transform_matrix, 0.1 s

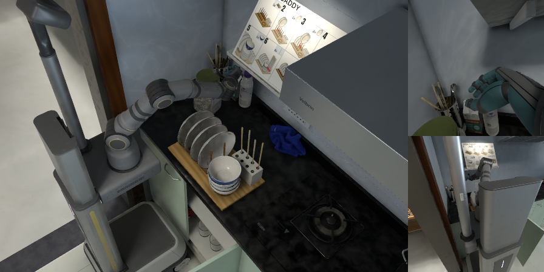R 636 41 1092, 18 83 -52, 98 -11 15, 13, tips 12 27 105, 20 52 106, 5 52 105. Base. Camera -284 -1025 2323, 38 51 -77, 81 -59 0
matrix: -0.067 0.982 0.177 0.636 0.539 -0.114 0.835 0.041 0.840 0.151 -0.521 1.092; gripper: 0.013; thumb: 0.012 0.027 0.105; index: 0.020 0.052 0.106; middle: 0.005 0.052 0.105
base: 0.000 0.000 0.000

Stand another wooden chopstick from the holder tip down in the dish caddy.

matrix: -0.160 0.981 0.111 0.653 0.527 -0.011 0.850 0.109 0.835 0.194 -0.515 1.088; thumb: 0.013 0.028 0.105; index: 0.020 0.053 0.106
